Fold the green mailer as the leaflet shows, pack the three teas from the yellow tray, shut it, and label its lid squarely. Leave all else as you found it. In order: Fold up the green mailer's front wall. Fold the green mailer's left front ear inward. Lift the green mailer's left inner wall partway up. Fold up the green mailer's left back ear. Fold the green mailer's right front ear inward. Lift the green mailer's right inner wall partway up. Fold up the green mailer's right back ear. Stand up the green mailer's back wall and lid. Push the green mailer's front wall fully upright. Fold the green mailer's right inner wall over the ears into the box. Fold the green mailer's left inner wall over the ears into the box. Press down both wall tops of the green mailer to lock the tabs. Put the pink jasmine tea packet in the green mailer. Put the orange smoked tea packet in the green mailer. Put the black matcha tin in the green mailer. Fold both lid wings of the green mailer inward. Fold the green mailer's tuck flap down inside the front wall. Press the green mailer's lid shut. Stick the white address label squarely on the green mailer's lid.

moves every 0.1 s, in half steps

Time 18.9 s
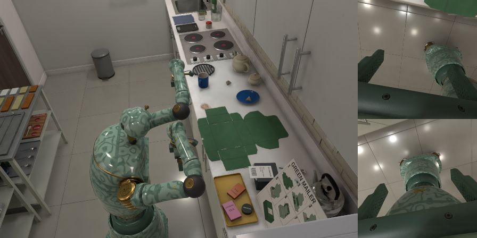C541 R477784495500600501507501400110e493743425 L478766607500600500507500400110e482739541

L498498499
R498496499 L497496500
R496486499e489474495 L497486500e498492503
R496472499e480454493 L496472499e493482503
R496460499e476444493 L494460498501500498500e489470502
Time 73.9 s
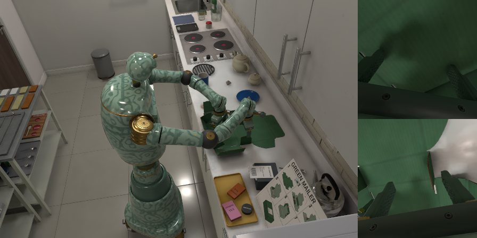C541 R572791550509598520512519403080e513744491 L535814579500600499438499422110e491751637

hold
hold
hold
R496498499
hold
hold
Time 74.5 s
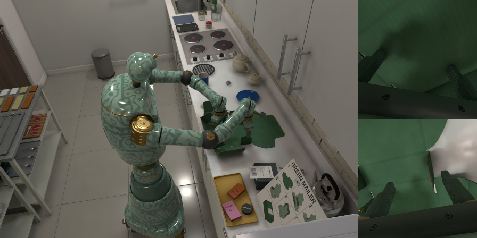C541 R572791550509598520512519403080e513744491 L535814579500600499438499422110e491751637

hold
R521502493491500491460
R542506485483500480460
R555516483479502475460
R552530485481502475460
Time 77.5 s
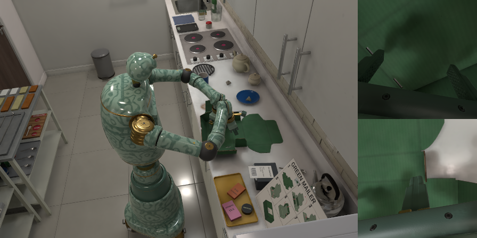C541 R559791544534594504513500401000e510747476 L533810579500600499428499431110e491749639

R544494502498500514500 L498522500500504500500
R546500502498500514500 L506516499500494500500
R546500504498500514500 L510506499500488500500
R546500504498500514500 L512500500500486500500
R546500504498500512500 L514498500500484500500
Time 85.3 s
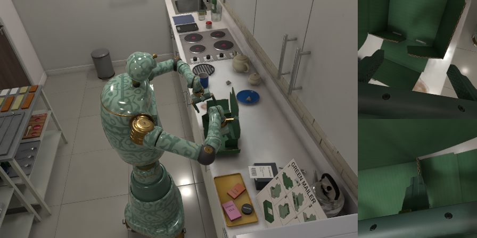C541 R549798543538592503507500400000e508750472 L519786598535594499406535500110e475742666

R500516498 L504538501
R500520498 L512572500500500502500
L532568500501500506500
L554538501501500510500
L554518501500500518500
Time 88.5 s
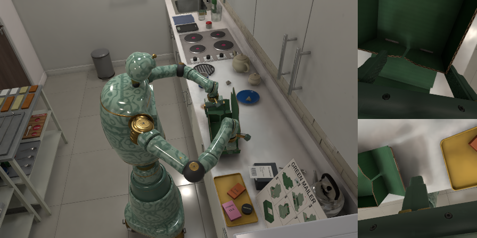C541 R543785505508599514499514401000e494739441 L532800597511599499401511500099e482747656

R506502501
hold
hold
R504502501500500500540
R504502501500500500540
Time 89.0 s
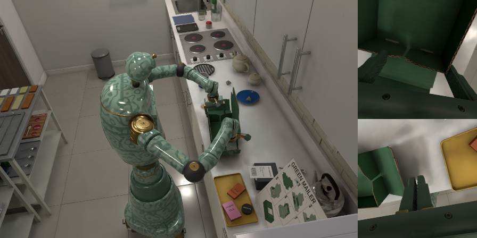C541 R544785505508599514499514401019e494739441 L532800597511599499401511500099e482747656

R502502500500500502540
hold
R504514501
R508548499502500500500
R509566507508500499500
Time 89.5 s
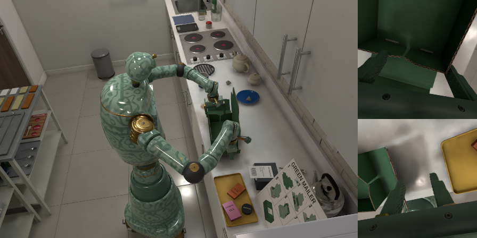C541 R544792504507599515499515401043e494741442 L532800597511599499401511500099e482747656

R506550529520500499500
R502526545532500500500
R502518545538500501500
R503522537538500501500
R503524535538500499500
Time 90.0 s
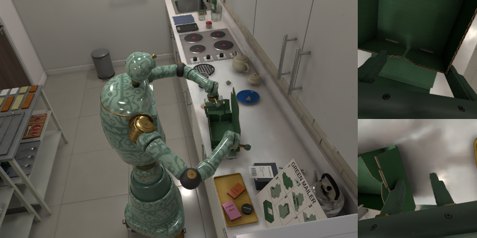C541 R544799514507590542499542409043e490750440 L532800597511599499401511500099e482747656

R503524539540500499500
R502520545540500499500
R503512551536500501500
R503498565528500500500
R502486577520500501500
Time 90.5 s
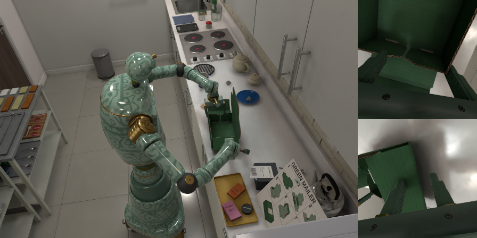C541 R545801525508574567500567426043e486758441 L532800597511599499401511500099e482747656

R503480585
R501484583496500501500
R501494571480500499500
R501506551468500500500
R502514529462500499500
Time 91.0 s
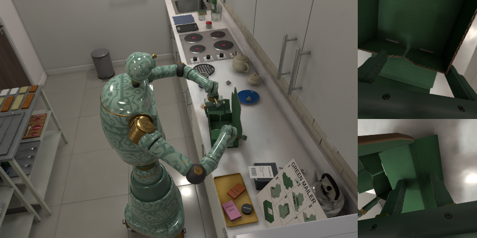C541 R544798544508581558499559419043e496758453 L532800597511599499401511500100e482748656

R504518515460502497500
R503518506458502494500
R503518504458502494500
R504522503461504493500
R504528501461504491500
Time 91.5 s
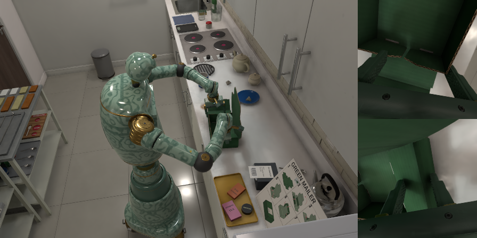C541 R544802545514595528499528404043e505752464 L532800597512599499401512500100e482748656

R506532499459502490500
R507536493461502489500
R506550483468502486500
R505552478476502487500
R504534486485500492500
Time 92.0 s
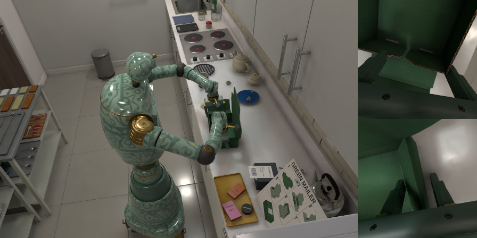C541 R545811543524597502499503400044e508752474 L532800597512599499401512500100e482748656

R503514494
hold
hold
R503504496500500502471
hold
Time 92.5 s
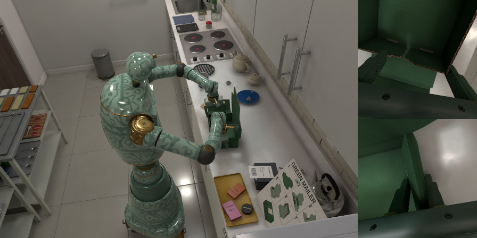C541 R545813542525597500499500400019e508753475 L532800597512599498401512500100e482748656

R505502495
hold
L496516503
L496496503
L495470505501496508500
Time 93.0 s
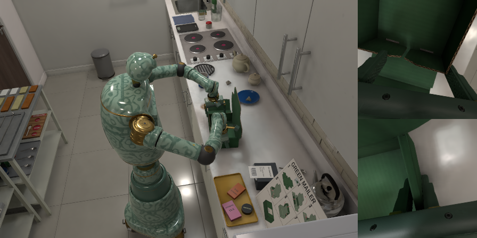C541 R545813542524597500499500400016e508753475 L532799598510599499401510500099e482747656

L495442509499490508500
L498434516495480505500
L503456525493472505500
L508480531496466503500
L510488534496464503500
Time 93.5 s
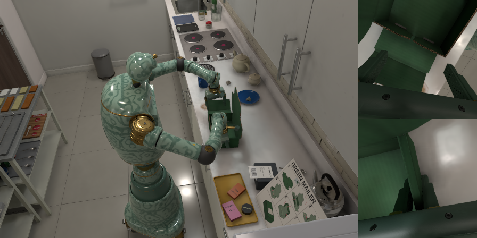C541 R545813542524597500499500400016e508752475 L533788603507600497403506477099e482739660

L510488532494464503500
L510488532494464503500
L510488532494462503500
L510488532494462503500
L510490532494464503500
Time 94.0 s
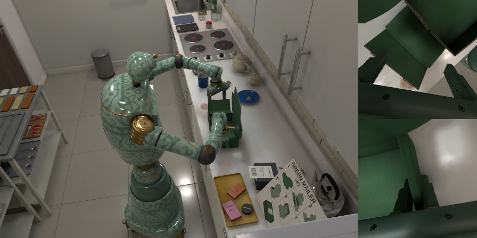C541 R545813542524597500499500400016e508752475 L536785612505600493416501446099e480736664

L508490531494464503500
L510488534496464501500
L510490532496464501500
L508494529494464503500
L508498529494464503500
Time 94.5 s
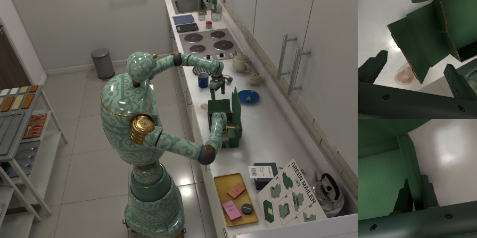C541 R545813542524597500499500400016e508752475 L539783620505599490438495422099e477733667

L508502529496464503500
L506504529496462503500
L506504529496464503500
L506504531496464503500
L506504529496464503500
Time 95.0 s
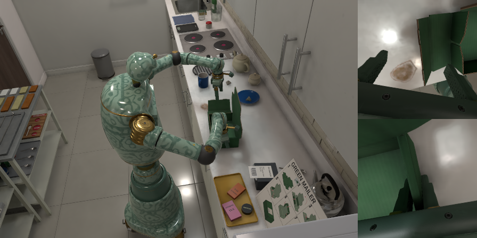C541 R545813542524597500499500400015e508752475 L541784627505599488467490406099e475733669

L506504529496464501500
L506504529496464501500
L506504529494464503500
L507502525496468503500
L504502513498482502500
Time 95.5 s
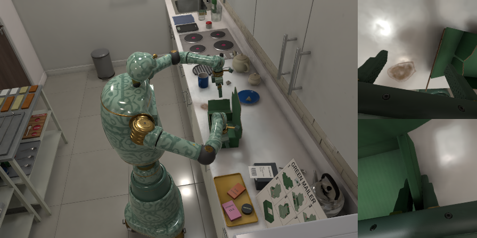C541 R545813542524597500499500400015e508752475 L543786634506599485497485401099e473732671

hold
hold
L498498500
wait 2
R496498499 L498498500
R494496499 L496496499
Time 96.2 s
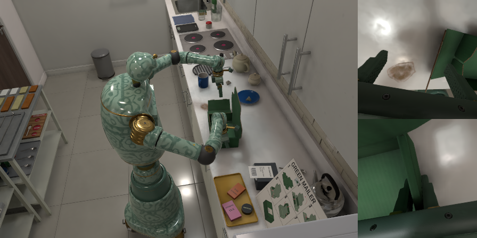C541 R545813542524597500499500400015e508752474 L543786634506599485498485401099e472732671

hold
hold
hold
L500500500500500500460
L498500500500500500460
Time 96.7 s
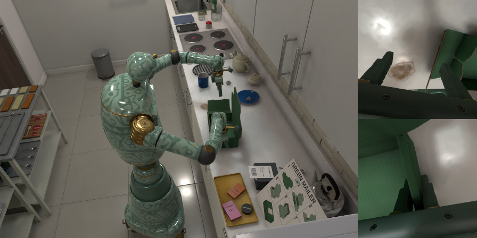C541 R545813542524597500499500400015e508752474 L543785634506599485498485401066e472732671

L498500500500500500463
hold
hold
hold
L498500500
L498528500498498500500
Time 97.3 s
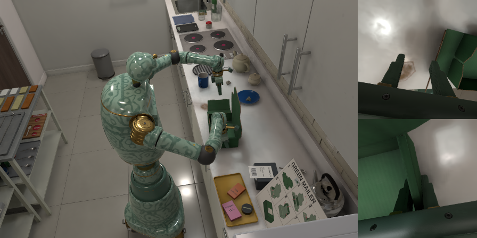C541 R545813542524597500499500400015e508752474 L543785634506599485498485401044e472732671

L497560496496496499500
L497558479486498500500
L497530459472500500500
L500514456464500499500
L499518462462500499500
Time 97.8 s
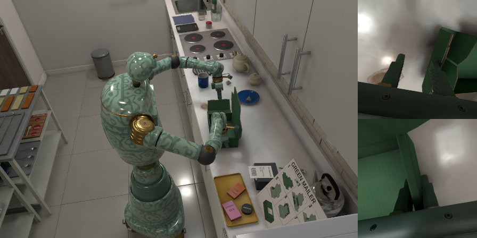C541 R545813542524597500499500400015e508752474 L542796627506593465499465406044e471740671

L501522466462500499500
L501524466462500499500
L499522462462500497500
L498516455462500497500
L500502441468500500500
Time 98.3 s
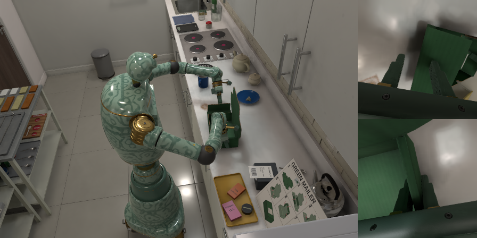C541 R545813542524597500499500400015e508752474 L542801617506576435499435424044e468750670

L502488428476500501500
L501478417486500500500
L501476415498500500500
L500486423514500500500
L500498439528500500500
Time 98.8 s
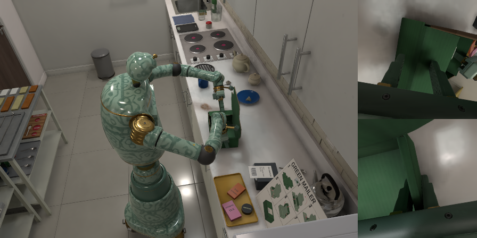C541 R545813542524597500499500400015e508752474 L542796597506574434500433425044e473751666

L499508462535498497500
L500512482537498497500
L499514492539498497500
L501514496539498495500
L501518496539498493500
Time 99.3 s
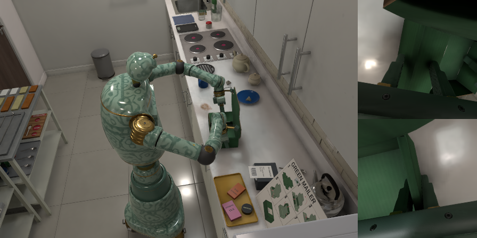C541 R545813542524597500499500400015e508752474 L543800594511592462499462408044e480745661

L500520498538498491500
L500524500538496491500
L499528504538496491500
L500538512534498488500
L502552518530498486500
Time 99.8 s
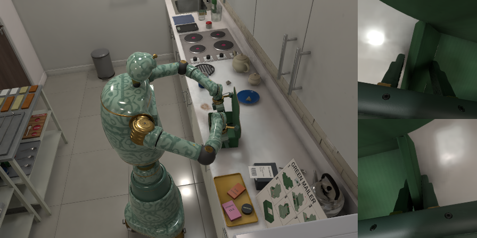C541 R545813542524597500499500400015e508752474 L543806594519598490500490400044e485742655

L500544516519500490500
L499520508509500495500
hold
hold
R501500494494500499529 L499504510506502501500
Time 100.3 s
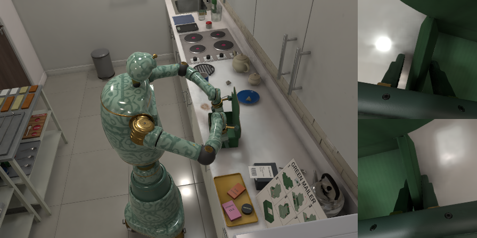C541 R545813542524597500499500400015e508752474 L543812596525597499500499400044e485744653

R503500490488500498500 L500506516512502502500
R503498492 L500504514
R501500496 L501502510
R499500490 L500502514502500502500
R499498480 L499500522
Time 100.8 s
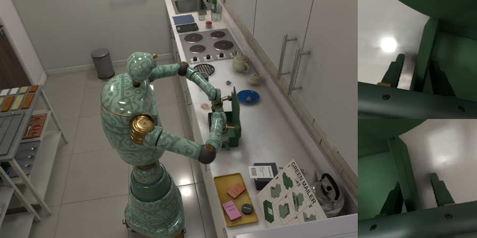C541 R545813540525597495499495400044e509752475 L543813599524597503499504400044e486744653

R499498474 L500500528
R497500473 L500498528
R498500482 L501496520
R500500486 L500496514
hold
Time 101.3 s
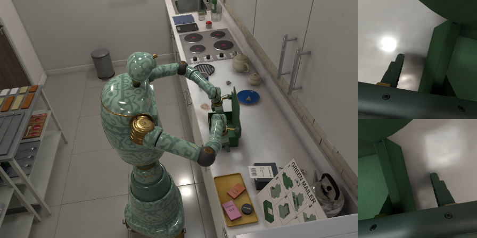C541 R545813537525597497500497400045e508751471 L543813602523597502498502400045e484744655

hold
R502504488496500487500e495512493 L502502514504500486500
R502506488496500473500 L502504514504500472500e480506526
R499510490494500467500 L500506514505500466500
R501510490494500467500 L500508514505500466500
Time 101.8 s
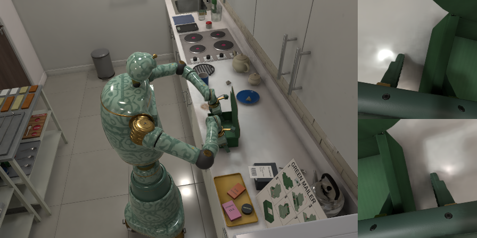C541 R545813537541591497500497400045e506754469 L543812602540592501498502400045e481745659

R501518490495500479500 L500516512505498478500
R501528492 L501526510
R501532492495500495500 L503528508505500495500
R501528494
R502524498494500487500 L504520503506500487500
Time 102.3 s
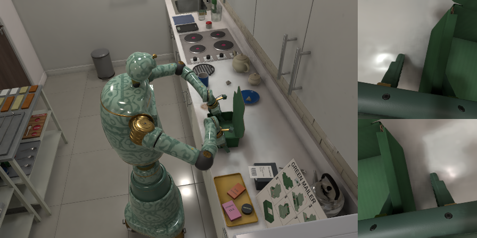C541 R545813537544590498499498400044e506755469 L543813601543590501499502400044e480746660

R505520505492500481500 L504516497504500482500
R511516506494500471500 L511514495504500470500
R515512506495498463500 L515510496505500464500
R512514504494500471500 L508514497505500474500
L503520496
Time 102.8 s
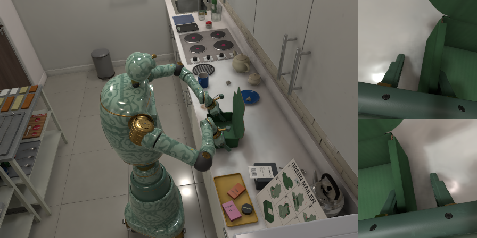C541 R547811538557582498500498400044e505757469 L546811601557582500499501400044e478749661

hold
hold
L500524498
R500526502 L500526498505498491500
hold
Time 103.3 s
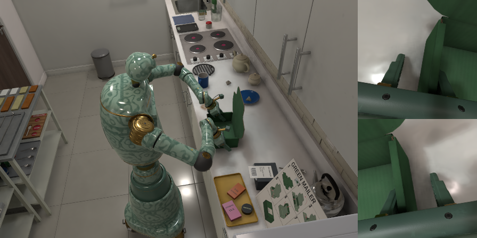C541 R547811538558582498500498400044e505757469 L546811601558582500498501400044e478749662

hold
hold
R496484512494502499500 L495488491506498501500
R489442519495502509500 L488450482505498509500e522466489
R482406516498504516500 L486412486502496514500
R464398497505502525500e519430492 L472402500497498524500
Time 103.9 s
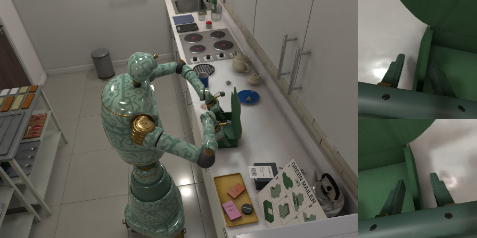C541 R546804541552585497500497400044e508752470 L544805599552585501498502400044e480743661

R458406468504502529500e507428463 L466414530495498526500
R460420440502502529500 L470432561495500522500
R460432422501500526500 L476450586498500518500
R463442418501500522500 L479464596500500514500
R475464444500500514500 L479468600500500512500
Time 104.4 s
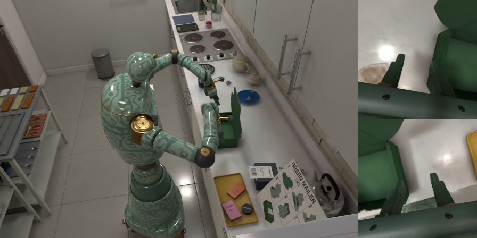C541 R535781526529596500500500400044e505736455 L537786615535594499498500400044e472731672

R489486478 L479470600500500512500
L481472600500500512500
L483474595500498512500
L488482559
L493492521
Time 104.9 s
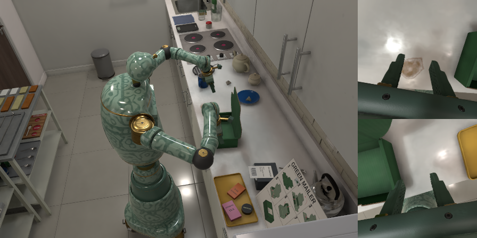C541 R534779524527596500500500400044e504734453 L532780638526597499499499400044e459727681

hold
L500500498500500500500
hold
R499500492500500502540
R500506456499496504540
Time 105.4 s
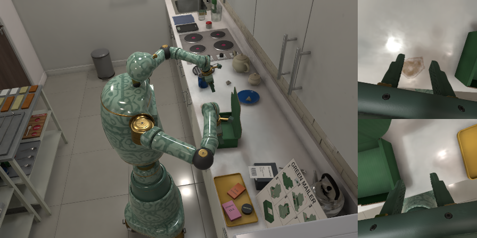C541 R534779524527596500500500400044e504734453 L532779638526597499498499400044e459727681

R503514416499492506540
R502518393499488506528
R500516391499488506500
R500516393499488506500
R502518393499488506500
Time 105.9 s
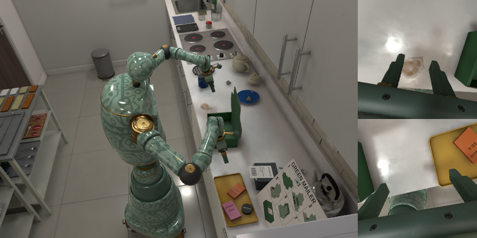C541 R535783498521598502509500400105e488736434 L532779637526597499498499400044e459727681

R502518393499488506500
R502518391497488506500
R502518393497488506500
R502518393499488506500
R502518393499488506500
